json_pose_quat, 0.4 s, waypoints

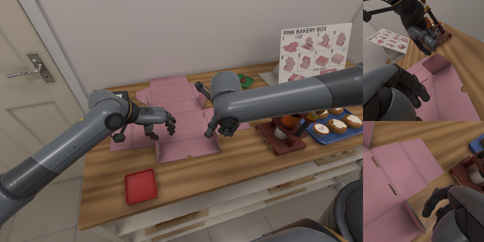R 445 -243 949, -10 36 -93, 25 -89 -37, 27, tips 17 16 107, 27 76 109, 6 43 75, -13 40 67. L 498 -66 957, 3 -19 -98, -11 97 -20, 36, tips 17 -21 123, 26 -73 125, 6 -73 124, -15 -74 121. Base. Head -17 47. Camera 127 -23 1420, 65 -19 -73, -29 -96 0
{"right": {"position": [0.445, -0.243, 0.949], "rotation": [0.188, -0.973, -0.136, 0.024], "gripper": 0.027, "thumb": [0.017, 0.016, 0.107], "index": [0.027, 0.076, 0.109], "middle": [0.006, 0.043, 0.075], "ring": [-0.013, 0.040, 0.067]}, "left": {"position": [0.498, -0.066, 0.957], "rotation": [0.009, -0.058, 0.993, -0.098], "gripper": 0.036, "thumb": [0.017, -0.021, 0.123], "index": [0.026, -0.073, 0.125], "middle": [0.006, -0.073, 0.124], "ring": [-0.015, -0.074, 0.121]}, "base": [0.000, 0.000, 0.000], "head": [-0.290, 0.824]}

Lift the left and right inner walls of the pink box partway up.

{"right": {"position": [0.446, -0.255, 0.959], "rotation": [0.177, -0.974, -0.138, 0.023], "thumb": [0.017, 0.017, 0.107], "index": [0.027, 0.077, 0.110], "ring": [-0.013, 0.040, 0.066]}, "left": {"position": [0.499, -0.053, 0.971], "rotation": [0.002, -0.020, 0.994, -0.106], "middle": [0.006, -0.074, 0.125]}, "base": [0.000, 0.000, -0.001], "head": [-0.289, 0.824]}
